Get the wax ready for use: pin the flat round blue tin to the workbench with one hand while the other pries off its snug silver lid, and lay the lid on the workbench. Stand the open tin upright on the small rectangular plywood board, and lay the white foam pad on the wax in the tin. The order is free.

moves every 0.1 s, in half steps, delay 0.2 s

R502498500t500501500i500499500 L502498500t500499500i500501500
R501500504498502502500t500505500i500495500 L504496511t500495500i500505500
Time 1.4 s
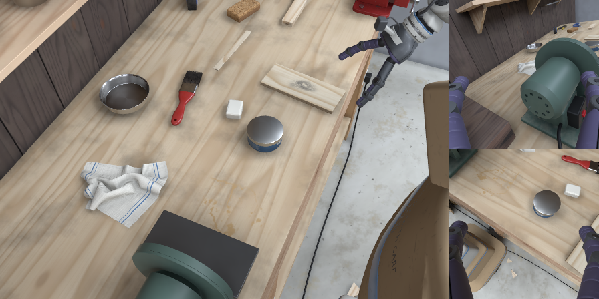C553 R565681435433574492489501599126t500426646i500574647e656604413 L460687272475507597595520523126t500575646i500426647e531696202

R500502510495504503500e510516512 L508492529t500495500i500505500
R500504516495508505500t500504500i500496500e516526517 L511488548498500498500t500495500i500505500
R501506520493510505500t500505501i500491502e515530519 L513484563t500496500i500504500
R501510522491510507500t500524504i500463503e514534524 L515482573498502498500t500497500i500504500
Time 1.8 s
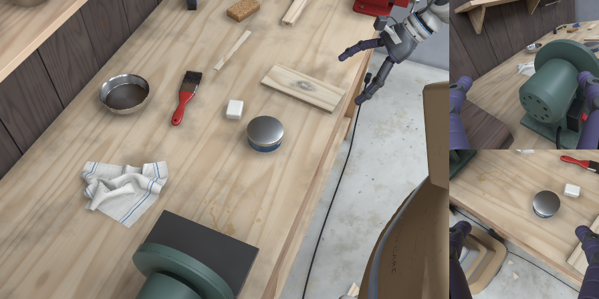C553 R564681436432573492491502600121t500430646i500569647e657605414 L461686276475507597595520523122t500570646i500431647e531697203

R498514524489512506500t500510503i500483503e516542529 L518482584499502496500t500501500i500502500
R494518525487514506500t500526500i500462497e511544532 L520478596497502495500t500486503i500524503
R490524525483514505500t500486496i500522496 L523478603497502495500t500498500i500502500
R486530524481514505500 L526478607497502495500t500484501i500523501
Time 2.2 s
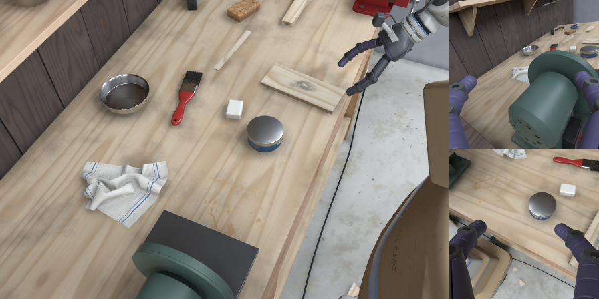C553 R564684441428569493499509600081t500447650i500544651e660612419 L464683292477509597596518522114t500567646i500436647e527701208

R482538524479514505500e483526544 L530482608t500506498i500489498
R477548519477512503500e474528553 L534486606499500496500i500488498
R470556514476512500500 L541492605497502495500
R465560507476510496500 L547498602497502493500
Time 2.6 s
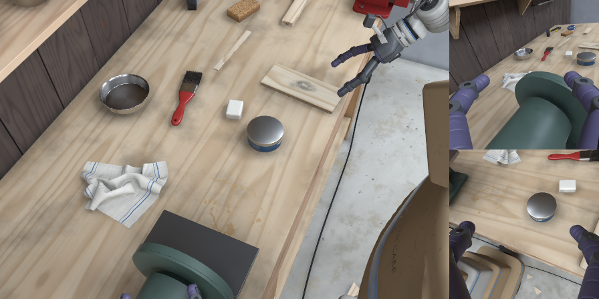C553 R560691446425566490508524597114t500434646i500564647e659619427 L469680314478512597597515520097t500559647i500446649e518703216

R460560498479506495500 L554502597497502495500
R455558489481502491500 L558508594497502495500
R452556483483498489500 L563512589497502495500e488526593
R450554480486496486500 L570516586497502493500
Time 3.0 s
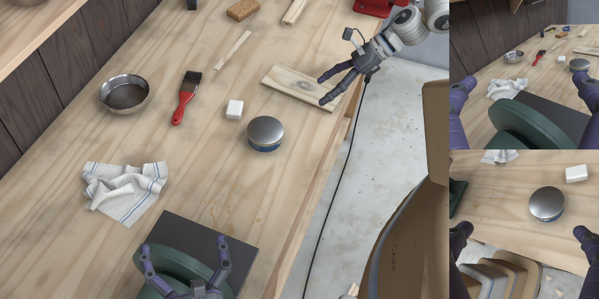C553 R552704447426565483514539591117t500433646i500566647e651628440 L478680336479515597597512519113t500565646i500436647e509706231

R451552476491494482500 L573520580497502493500
R449550474497494479500 L575526576497502495500
R449548476502492476500 L578530573497502495500
R454538481506490477500 L579536567497502495500
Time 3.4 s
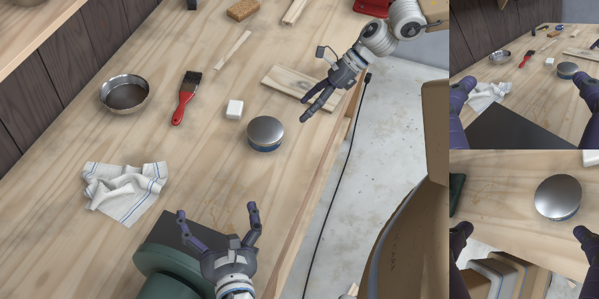C553 R541717443435571474515546587117t500433646i500566647e641643450 L493684354481518596598508517113t500565646i500436647e509712250

R460530486510490477500 L579542563497502495500
R467522491514492476500e403556510 L578552558497502495500
R474516498518492476500e408530506 L573562552497502495500
R477508507519492479500e417510503 L566572543499502496500
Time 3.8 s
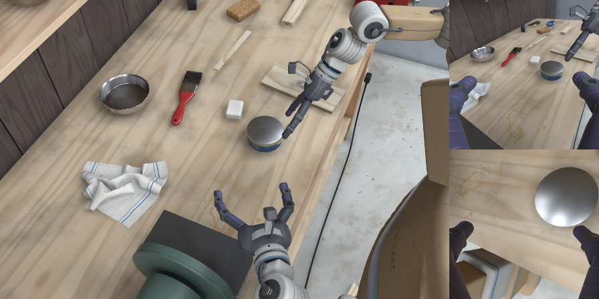C553 R532725440449581473516540590117t500433646i500566647e624664455 L509693369483522596599506516113t500565646i500436647e526721265

R478502511521494481500e425500501 L560584533499500496500
R481496515523496483500e435486500 L547592521498500498500e575500473
R485492520522498485500e443480499 L539602512498500498500e540500464
R487490520520498487500e452474499 L528604500498500498500e524500465
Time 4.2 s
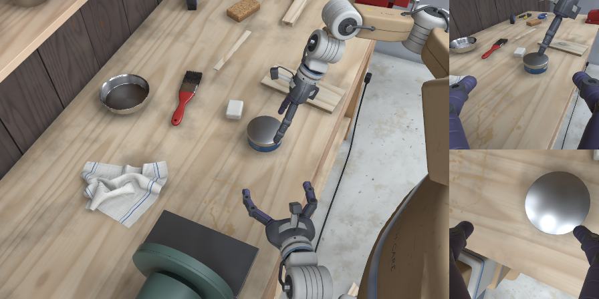C553 R528728442461590481517528595117t500433646i500566647e608667456 L521706377485524596599502514113t500565646i500436647e556724269

R489488521518498489500e462474498 L521598493
R491486519518500491500e464468499 L514588488
R493484517515500492500e474468498 L508576487498500498500
R496484516515500494500e476470498 L506564487
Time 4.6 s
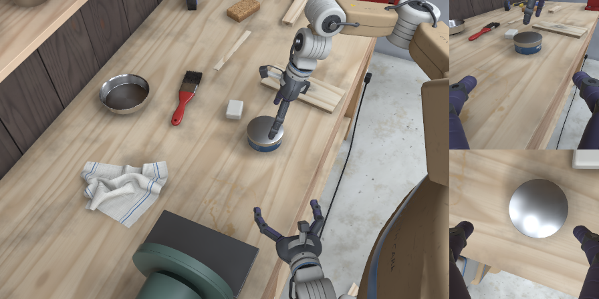C553 R525726447470595493517512598117t500433646i500566647e597662456 L527728379486525596599501514113t500565646i500436647e563724262

R496486514513500496500e484478498 L504552486
R497490508509500497500e486484498 L503534490
R500492502 L501512494
hold
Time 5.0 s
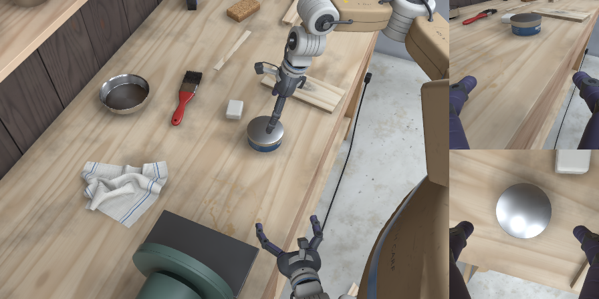C553 R524724452474596503517501599117t500433646i500566647e593657456 L528743377486526596599500514113t500565646i500436647e563725258

hold
hold
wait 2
R503494494 L503494496
hold
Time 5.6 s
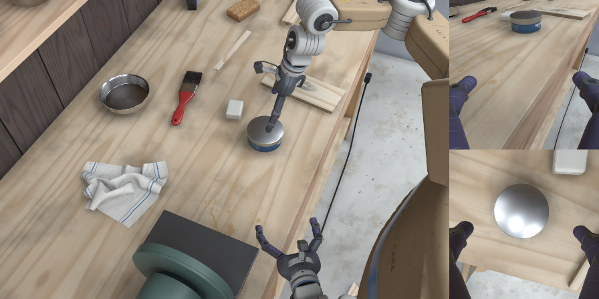C553 R523724452474597504517500599117t500433646i500566647e592655456 L528744376486526596599500514113t500565646i500436647e563724258

hold
hold
R496512497e494500499
R494530497e492500499
R490544497e494506497
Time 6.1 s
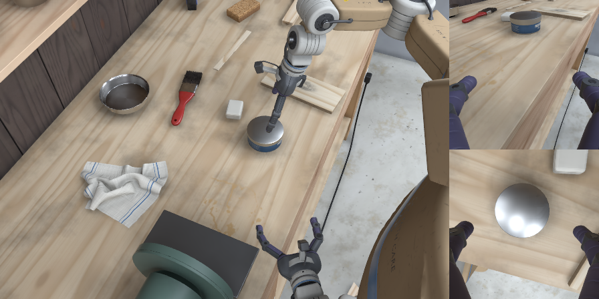C553 R524723452474597504517500599117t500433646i500566647e592655456 L529744376486526596599500514113t500565646i500436647e563724258

R490550497e490510497 Le496500501
R492550497e490516497
R494548497e490520497
R494540499
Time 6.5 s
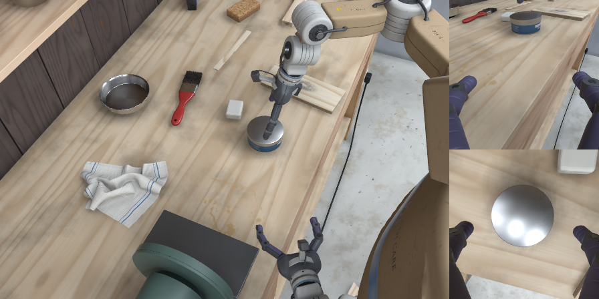C553 R522732452475597504517500599117t500433646i500566647e591656455 L529743376486526596599500514113t500565646i500436647e563724258

R496532499
R498524498
R499516496
R501508496
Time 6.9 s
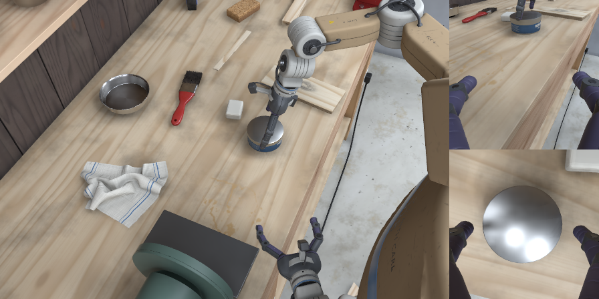C553 R520741452475597504517500599117t500433646i500566647e589660454 L529744376486526596599500514113t500565646i500436647e563724258

hold
hold
Rt500506500i500495500
hold
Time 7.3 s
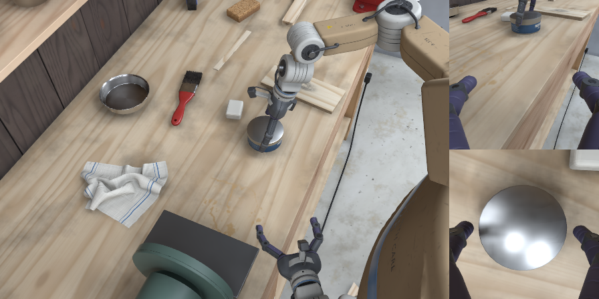C553 R520744452474597504517500599117t500433646i500566647e589661454 L529744376486526596599500514113t500565646i500436647e563724258

Rt500505500i500495500
Ri500495500
Rt500501500i500495500
Rt500502500i500495500
Rt500503500i500495500
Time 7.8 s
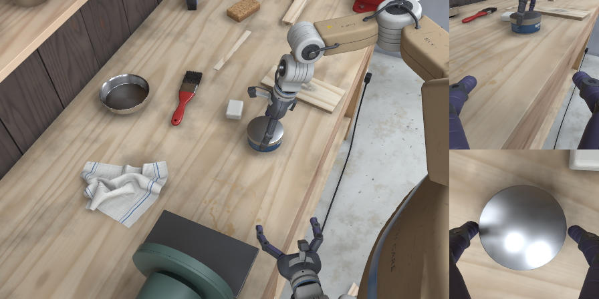C553 R520744452474597504517500599103t500439646i500559647e589661454 L529744376486526596599500514113t500565646i500436647e563724258

Rt500504500i500495500
Rt500500501i500499500
Rt500520501i500469498
Rt500542496i500440486
Rt500557487i500424468
hold
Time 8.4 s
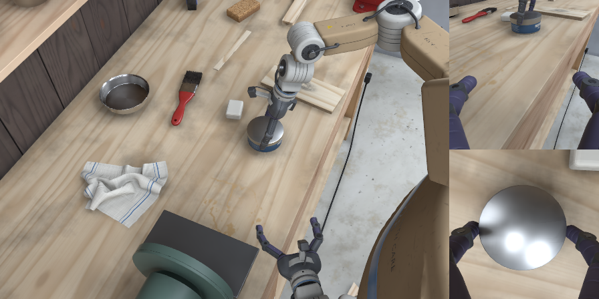C553 R520744452474597504517500599095t500442646i500554646e589661454 L529744376486526596599500514113t500565646i500436647e563724258

Rt500558484i500424465
hold
hold
hold
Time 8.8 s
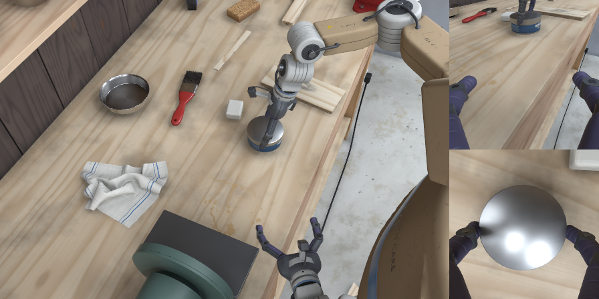C553 R520744452474597504517500599092t500444646i500553647e589661454 L529744376486526596599500514113t500565646i500436647e563724258

R501484496
R501470494
R500458484
R503454468500498500500
R500464445500492500500
R499478425500488500500e479484495
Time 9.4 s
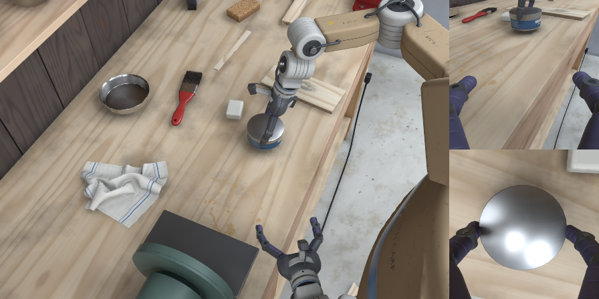C553 R520740451474597504517500599092t500444646i500553647e589659454 L529744376486526596599500514113t500565646i500436647e563724258

R499492413500488500500e471486492
R500496407500488500500e467494489
R502498405500486500500e458490483
R502498405500486500500e454486481
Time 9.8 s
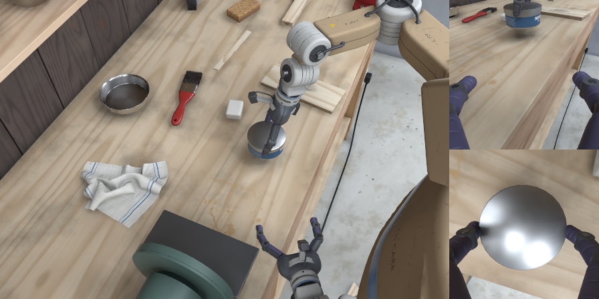C553 R520736437474596503510500599092t500444646i500553647e586656454 L529744376486526596599500514113t500565646i500436647e563725258

R502496407500486500500
R500496409498486500500e451496474
R501498417498488500500e452490472 Le497500504
R501500425498490500500e454492471
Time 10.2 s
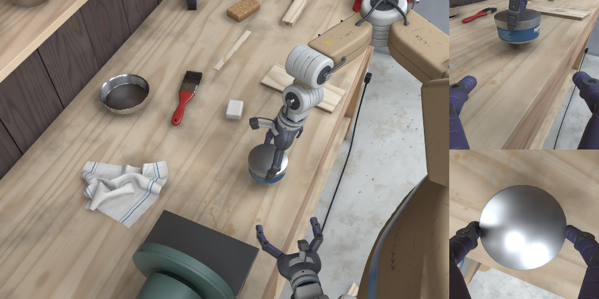C553 R520736418473596501501499600092t500444646i500553647e577654450 L529744376486526596599500514113t500565646i500436647e563724258

R503508438500490498500e460504474
R502512448500492500500e467508477
R501520464
R501524478
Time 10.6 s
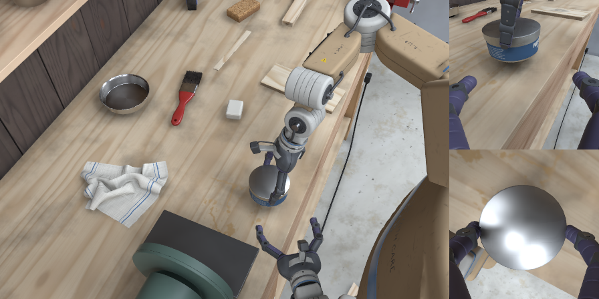C553 R520737403474597498493500600092t500444646i500553647e568654444 L529744376486526596599500514113t500565646i500436647e563725258

R500524488
R501518494
hold
R502498498
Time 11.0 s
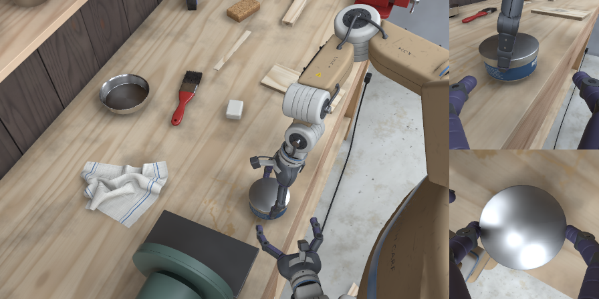C553 R520743398474597498491500600092t500444646i500553647e564657442 L529744376486526596599500514113t500565646i500436647e563724258

hold
hold
hold
Le477504492
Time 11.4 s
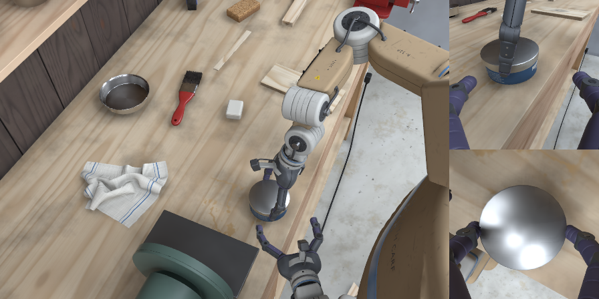C553 R520744398474596498491500600092t500444646i500553647e564658442 L529744376486526596599500514113t500565646i500436647e563724258

Le462504486
L493502505
L483512516
L475518531
L472522540
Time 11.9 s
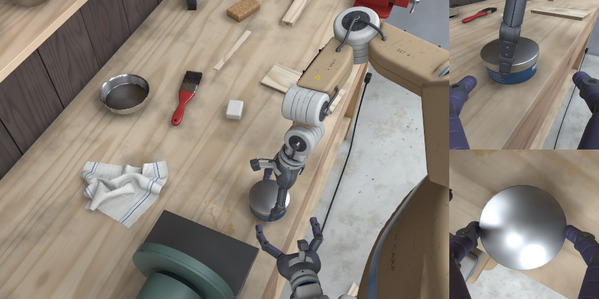C553 R520744398474596498491500600092t500444646i500553647e564658442 L528744377486526596599500514113t500565646i500436647e558725256

L472520548
L478516549
L487510547
L492506541
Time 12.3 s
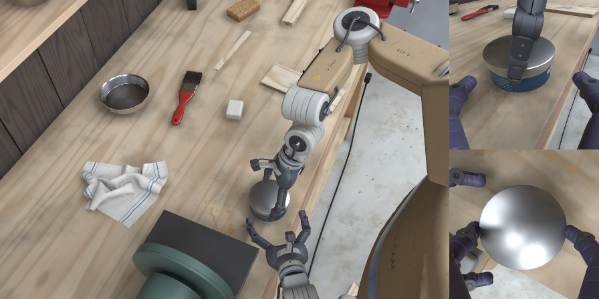C553 R520744398474597498491500600092t500444646i500553647e564658442 L522749385486526596599500514113t500565646i500436647e552725265

L496500526e476494527
L498498510e469498507
Lt500499500i500501500e468500495
L500498502t500495500i500504500
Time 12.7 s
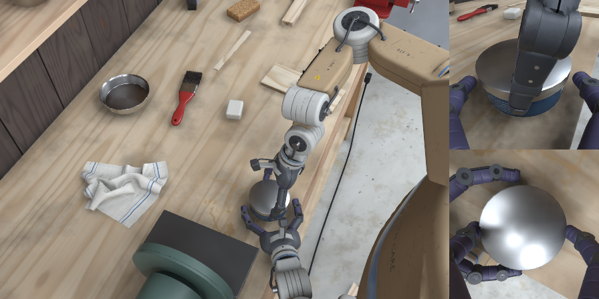C553 R520744398474596498491500600092t500444646i500553647e564658442 L520751394486526596599500514113t500565646i500436647e548723274

L498498510i500504500
L502498512t500493501i500510502
L501498506t500475501i500537500
Lt500491501i500517501
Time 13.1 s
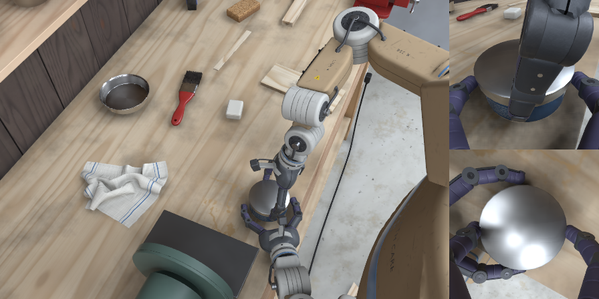C553 R520744398474597498491500600092t500444646i500553647e564658442 L520751395486526596599500514106t500561646i500439647e544723274

Lt500477499i500539494
Lt500456492i500565478
L502496498t500448488i500572470
Lt500448487i500574466
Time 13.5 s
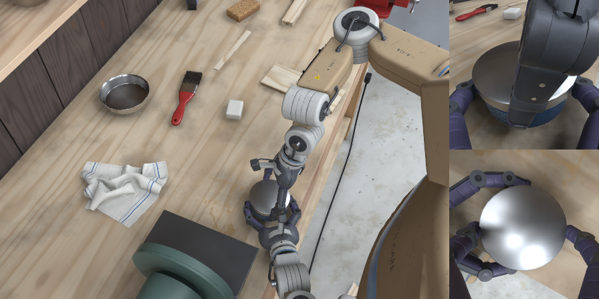C553 R520744398474597498491500600092t500444646i500553647e564658442 L520751396486526596599500514089t500554647i500449648e544723275

Lt500446483i500574464
hold
Li500575464
R502496498500498500500
L500500498
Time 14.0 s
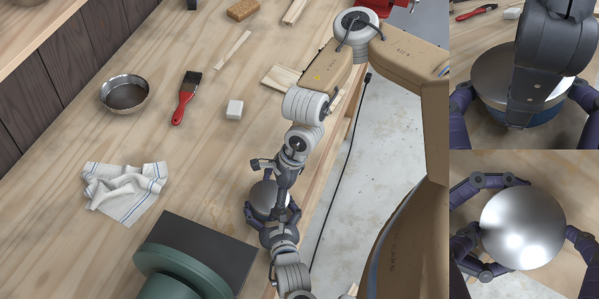C553 R520744398474596498492500600093t500444646i500553647e564658442 L520751396486526595599500515087t500551646i500448648e545723275

R502496498498498500500 L500504498
R501494496496498499500 L501506496500502500500
R501490496494498499500 L501506496
R500488498490498498500
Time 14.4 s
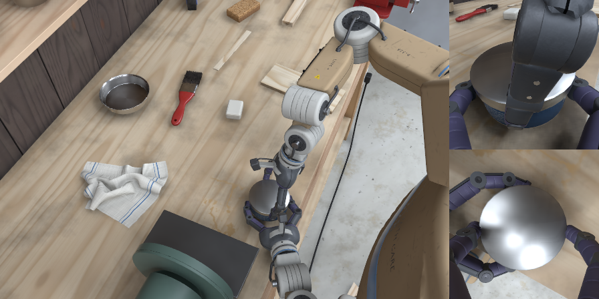C553 R520744398474597497491501600093t500444646i500553647e564658442 L520751397486526596599500515087t500551646i500448648e545723276

R502488500488498500500
R502486498486498500500
R502488500486500498500 L501506496t500449485i500576463
R502490500486500498500
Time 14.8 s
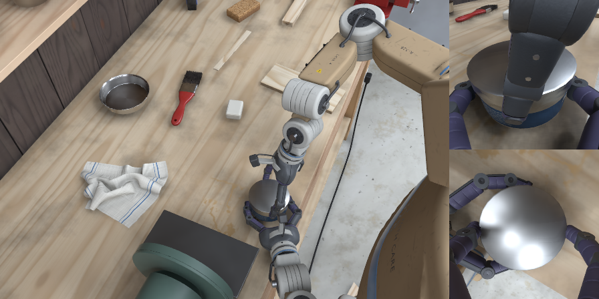C553 R520743398474596490491507599092t500444646i500553647e567658444 L520751397486525596599501514087t500550646i500447648e544723276

R502488498488500498500
R502486498490500500500
R502484498492500499500
R503480496498498500500
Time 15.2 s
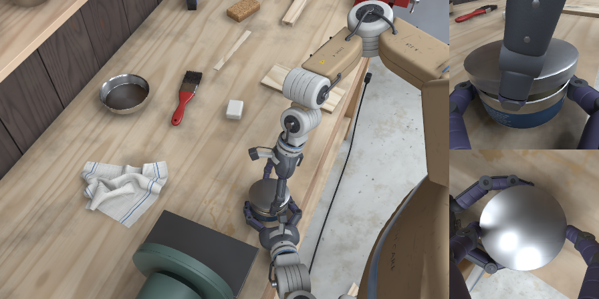C553 R520741399476595482491517598092t500444646i500553646e572658447 L520751397486525596599501514087t500550646i500447648e544723276

R501476494506498501500 L499504496
R501472496512500502500 L499500496
R501470496516502502500 L499498496
R501476496514500500500 L501496496
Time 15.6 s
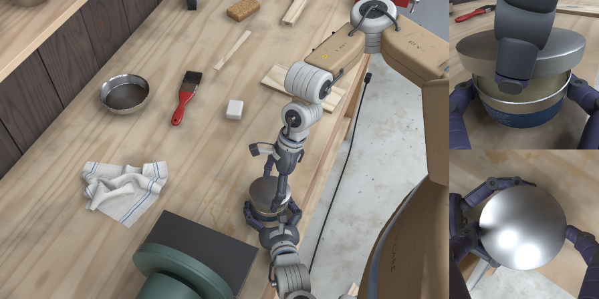C553 R520737398475595482490516598092t500444646i500553646e573656448 L520751397486526596599501514087t500550646i500447648e544723276

R501486496
R501494496502500500500
hold
hold
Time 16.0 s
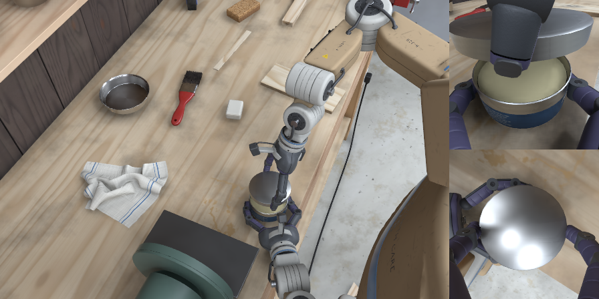C553 R520734398475596489491509599092t500444646i500553646e569653446 L520751396486526596599500514087t500550646i500447648e544723275

R495496507502502500500 L500498498
R482492524502506498500
R469488544504510499500
R459488556506512501500 Lt500450487i500574467
